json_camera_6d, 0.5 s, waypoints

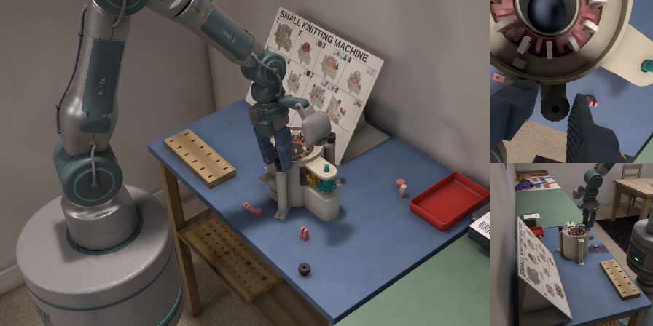R 93 0 1564, 22 83 52, 72 22 -65, 34. Base. Camera 1160, -8 -77 -63
{"arm": {"position": [0.093, 0.000, 1.564], "rotation": [0.657, -0.518, 0.547, 0.722, 0.224, -0.655], "gripper": 0.034}, "base": [0.000, 0.000, 0.000]}

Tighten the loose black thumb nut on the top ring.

{"arm": {"position": [0.097, -0.009, 1.573], "rotation": [-0.161, -0.613, 0.774, 0.951, -0.305, -0.043], "gripper": 0.032}, "base": [0.000, 0.000, 0.000]}
